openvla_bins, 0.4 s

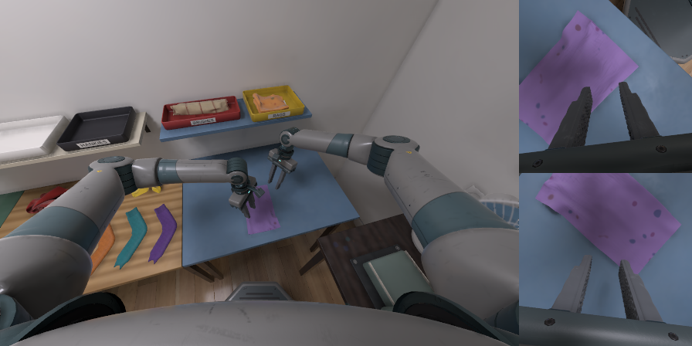R 71 52 857, -21 76 62, -70 -55 44, 39. L -42 165 759, 13 66 74, -44 70 -55, 39. Base. Head 0 52. Camera 807, 0 -62 -79

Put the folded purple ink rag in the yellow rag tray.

121 148 117 133 168 162 86 121 116 144 127 98 86 83 128 128 128 128 128
